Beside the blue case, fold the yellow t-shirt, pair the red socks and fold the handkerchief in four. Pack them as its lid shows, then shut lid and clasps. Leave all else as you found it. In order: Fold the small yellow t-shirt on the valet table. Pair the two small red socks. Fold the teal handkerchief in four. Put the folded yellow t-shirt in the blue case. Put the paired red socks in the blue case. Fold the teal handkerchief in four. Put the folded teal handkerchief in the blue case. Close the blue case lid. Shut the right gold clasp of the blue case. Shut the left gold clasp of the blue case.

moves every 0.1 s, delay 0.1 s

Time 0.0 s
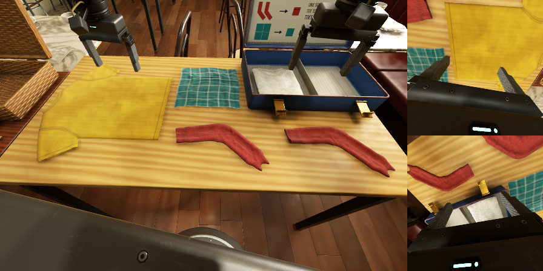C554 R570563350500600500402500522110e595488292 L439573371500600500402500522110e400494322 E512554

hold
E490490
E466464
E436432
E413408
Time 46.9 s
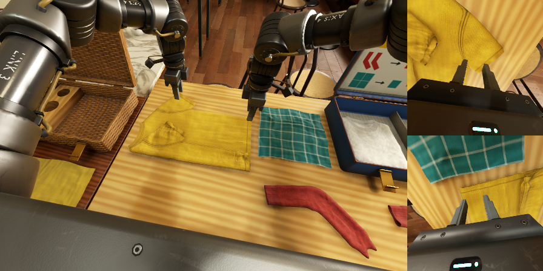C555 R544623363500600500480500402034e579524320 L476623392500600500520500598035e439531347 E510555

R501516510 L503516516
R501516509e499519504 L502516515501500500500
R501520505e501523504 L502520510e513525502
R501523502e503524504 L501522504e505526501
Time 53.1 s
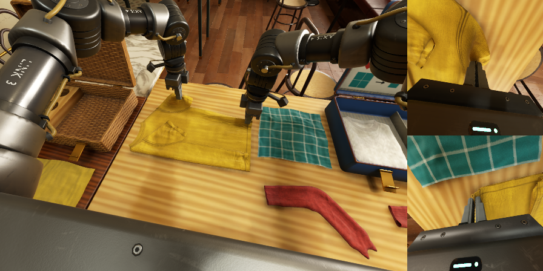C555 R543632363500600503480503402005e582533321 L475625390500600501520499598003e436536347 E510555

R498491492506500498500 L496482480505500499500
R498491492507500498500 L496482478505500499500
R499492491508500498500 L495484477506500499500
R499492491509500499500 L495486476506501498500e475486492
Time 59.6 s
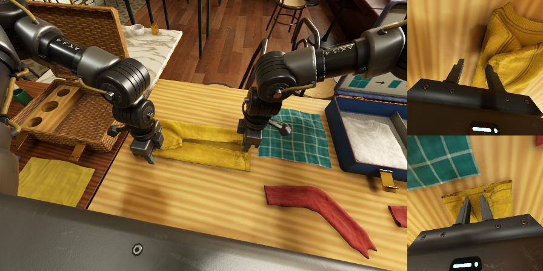C555 R538633335499600500479500402022e589532320 L459633326500600500520500598050e408535342 E510555

R499486492e498487497 L502486496
R498485492500500500503 L503485497
R498485491 L503484498
R498485491500500500503 L504484499
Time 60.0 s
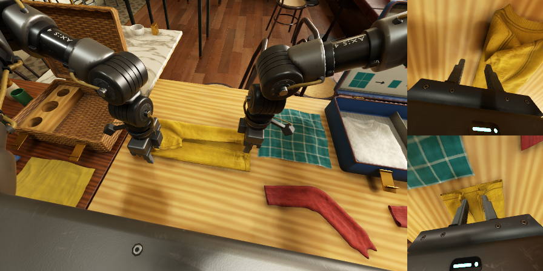C555 R537627332499600500479500402032e589527319 L460627325500600500520500598046e409530341 E510555

R499484490 L506484501
R500482489499500500505 L508483503
R500482488 L511482505
R501480487500500500505 L513480507
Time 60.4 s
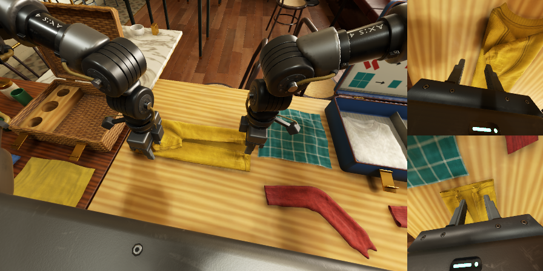C555 R537619327499600500479500402040e590520316 L462619325500600500520500598046e411522340 E510555

R502479486 L515479509
R502480486 L515480509
R501487491 L510487506
R500495497
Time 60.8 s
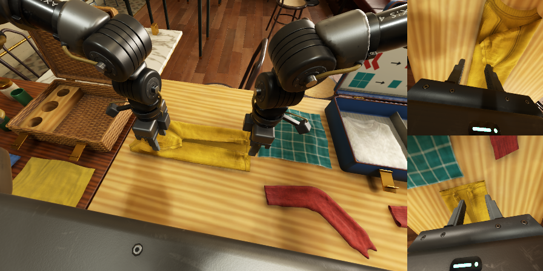C555 R537612322499600500479500402045e592515314 L468612328500600500520500598046e413517339 E510555

L500500501
hold
hold
hold
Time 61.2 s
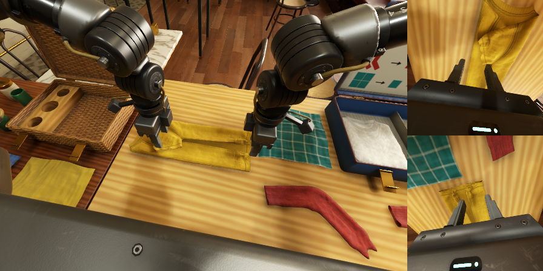C555 R537611321500600500479500402045e592514313 L469611329500600500520500598046e414516339 E510555

R500500499
R499500499
hold
hold
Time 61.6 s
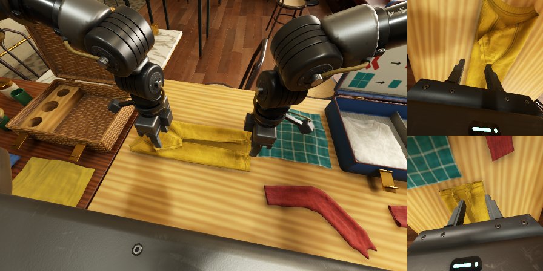C555 R537611321499600500479500402045e592514313 L469611329500600500520500598046e414516339 E510555

hold
R500501499500493499500e494496500 L511500507499507500500
R499502499500486498500 L523500514499514499500
R499503499501483497500 L529501517499517499500e524499505
R499504499501483497500 L528501517500517499500
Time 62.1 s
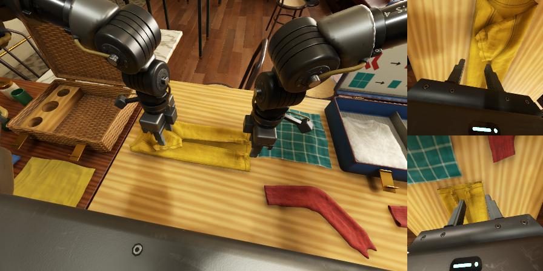C555 R537611321501600500489500401045e590514314 L473611332500600499529501596046e418517340 E510555

R499503499501483497500 L528501517500517499500
R499503499501483497500 L528501516500517499497
R499503499501483497500 L528501517500518499497
R499503499500483497500 L528500517500517499500
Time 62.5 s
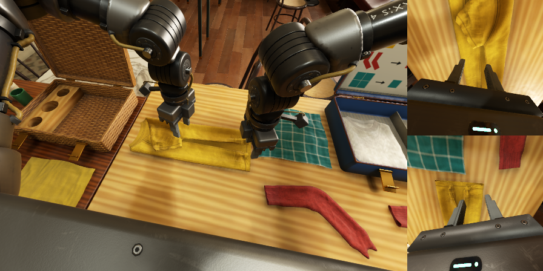C555 R536613320505600502514501401045e586513315 L485611339501600498552501585046e428517342 E510555

R499503499501483497500 L528500517499517499500
R499503499501483497497 L528501516499517499500
R499503499501483497500 L527501517500517498500
R498503499500483497500e490497501 L527501517500517498500
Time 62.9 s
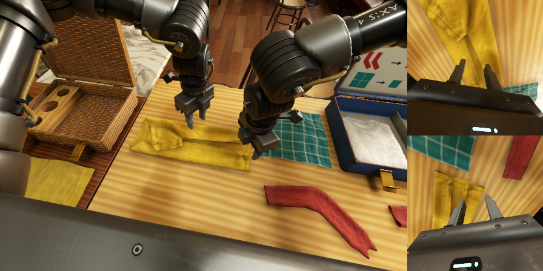C555 R536614320509600505538501407045e582513315 L497612346502600496572502570043e439518343 E510555

R498504499501483497500 L527501517500517499500
R498504499501483498500 L527501515500517499500
R499505499501483498500 L527504508500517499500
R499506500502484498500 L525507501500516499500e529501495
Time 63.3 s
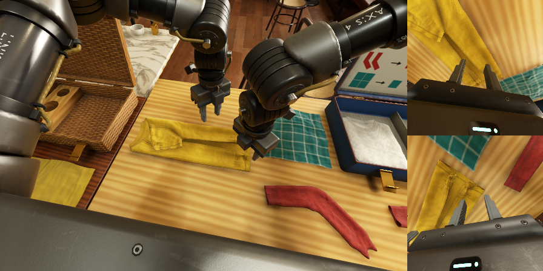C555 R535616320511599508560500420042e578513316 L508612353502600495587501550043e451519342 E510555

R498507500503484498500 L523510497500516500500e528503495
R498506500503484499500 L523509497499516500500e527505495
R498506500502484499500 L523510497499516500500e527506494
R498507500502484499500 L524510497499516499500
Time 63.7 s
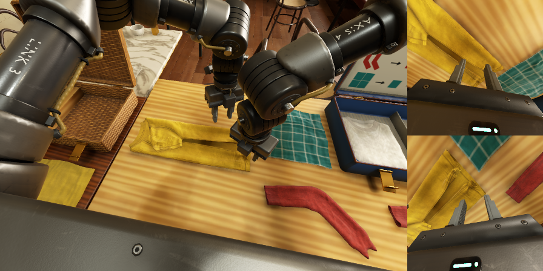C555 R534619320511598515579501438042e575515317 L519616352501600493597501525043e465522339 E510555

R498508500502484498500 L523510496500516499500
R498507500503484498500 L524510496500516499500
R498506499503484499500 L523510497500516500500
R498506499503484499500 L523510497499516500500
